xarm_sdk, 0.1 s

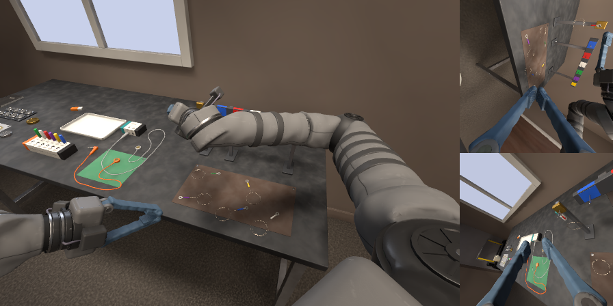R 650 -215 1121, 94 -8 -33, -29 -68 -67, 27. L 422 -50 1020, 11 -84 -53, 19 -51 84, 0. Camera 92 -46 1437, 65 -41 -64, -54 -84 0
right.set_servo_cartesian([650.1, -214.9, 1121.4, -116.2, -41.8, -76.6])
right.set_gripper_position(185)
left.set_servo_cartesian([421.8, -49.6, 1019.5, 122.3, 5.8, 11.3])
left.set_gripper_position(0)

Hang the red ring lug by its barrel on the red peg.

right.set_servo_cartesian([658.4, -223.8, 1105.7, -129.3, -46.4, -73.5])
left.set_servo_cartesian([421.8, -49.5, 1019.5, 122.2, 5.8, 11.3])
